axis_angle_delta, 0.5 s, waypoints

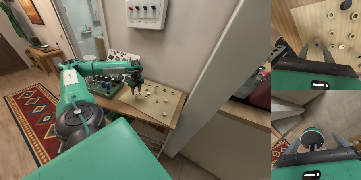R 551 -186 250, 0 0 -100, 0 -100 0, 110. L 436 480 102, 0 1 -100, 100 -5 0, 48. Base. Head 52 40. Camera 107 68 565, 47 60 -64, 79 -62 0

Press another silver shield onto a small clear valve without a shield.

right position: 0.0 0.0 0.0
left position: 0.1 0.0 -1.7; rotation: -0.70 -0.69 -0.19 0.2
base: 0.0 0.0 0.0
